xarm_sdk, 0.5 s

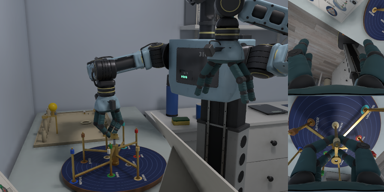R 445 -131 123, -2 1 -100, -98 21 3, 1, tips 19 -8 130, 19 9 131, -19 9 130, -19 -8 131. L 371 263 307, 0 0 -100, 0 -100 0, 112, tips 19 66 131, 19 -66 131, -19 -66 131, -19 66 131. Base. Camera 1007 615 448, -69 -70 -21, -71 70 0
right.set_servo_cartesian([445.2, -131.2, 122.6, 178.5, 0.4, -102.0])
right.set_gripper_position(6)
right.move_thumb(18.9, -7.7, 129.6)
right.move_index(18.6, 9.3, 130.5)
right.move_middle(-18.6, 8.9, 130.5)
right.move_ring(-18.6, -8.1, 130.6)
left.set_servo_cartesian([371.3, 263.0, 306.7, -180.0, 0.1, 0.0])
left.set_gripper_position(850)
left.move_thumb(18.6, 66.1, 131.0)
left.move_index(18.6, -66.1, 131.1)
left.move_middle(-18.6, -66.1, 131.1)
left.move_ring(-18.6, 66.1, 131.0)
base.move(0.0, 0.0, 0.0)

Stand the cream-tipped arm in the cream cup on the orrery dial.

right.set_servo_cartesian([445.2, -131.3, 96.2, 178.6, 0.4, -102.0])
right.set_gripper_position(0)
right.move_thumb(18.9, 17.3, 113.6)
right.move_index(18.6, -31.0, 97.0)
right.move_middle(-18.6, -31.0, 95.6)
right.move_ring(-18.6, 31.7, 97.1)
left.set_servo_cartesian([371.3, 262.7, 306.7, -179.9, 0.1, 0.0])
base.move(-0.1, 0.1, 0.0)
